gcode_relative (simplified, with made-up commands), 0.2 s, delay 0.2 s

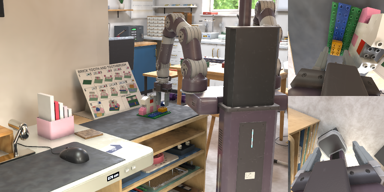R 313 -232 856, -1 0 -100, -33 -95 0, 94. L 387 271 788, 0 0 -100, 73 68 0, 43. Base. Camera -1666 717 1319, 96 -16 -23, -16 -99 0

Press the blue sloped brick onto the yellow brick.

T2 G91 G1 X23.7 Y-5.3 Z26.9 A0.1 B0.2 C-9.1 S43.5
